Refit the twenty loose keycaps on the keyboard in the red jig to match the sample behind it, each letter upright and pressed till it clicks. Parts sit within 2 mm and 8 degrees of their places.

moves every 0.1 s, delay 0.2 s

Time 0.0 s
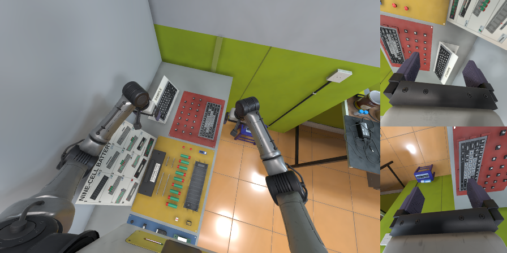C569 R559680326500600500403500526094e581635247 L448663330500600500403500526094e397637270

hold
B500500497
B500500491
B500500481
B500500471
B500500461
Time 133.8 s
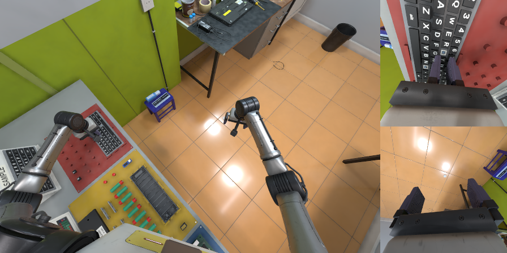C569 R562681324500600500403500526094e584635245 L373685302500600500428501431026e365624222

L476501436
L477502440
L480502447
L485503460
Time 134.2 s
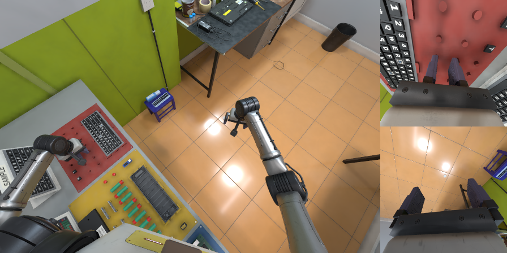C569 R562681324500600500403500526094e584635246 L364685279501600501428501430026e364617197

L489504472
L494504486
L498504495
hold
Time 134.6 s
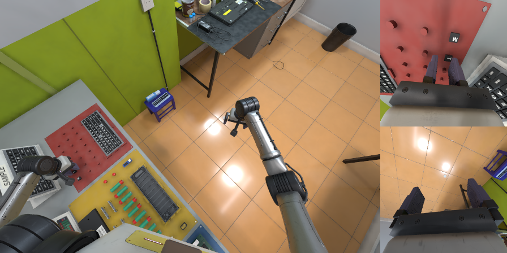C569 R562681324500600500403500526094e584635246 L358687263501600500428501431026e366613186

hold
hold
L500504500
L500507500500499501500
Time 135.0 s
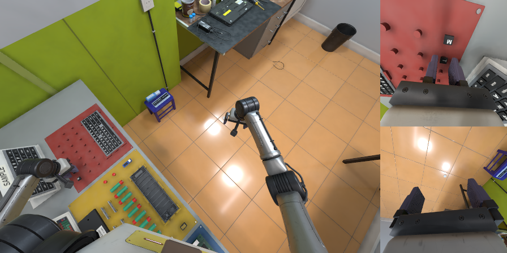C569 R562681324500600500403500526094e584635245 L358687263501600500428501430026e366614186

L501507500
L501505500500500500484
hold
hold
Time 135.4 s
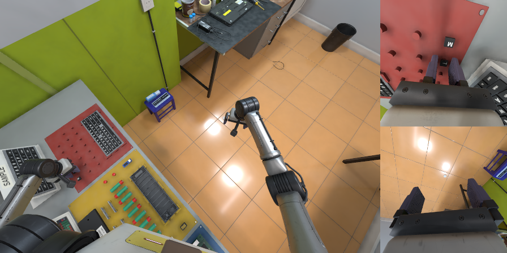C569 R562681324500600500403500526094e584635246 L358690263500600500428500430026e366615186

hold
hold
hold
hold
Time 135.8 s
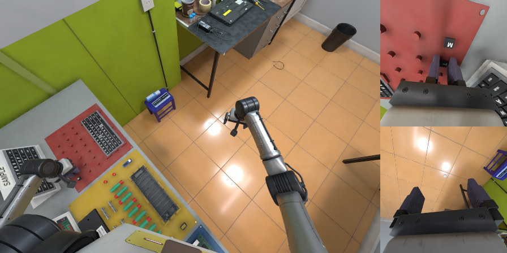C569 R562681324500600500403500526094e584635246 L358690263500600500428500430015e366615186

hold
L500499500500500500494
L500495500
L500491502
L504490511
L510491523
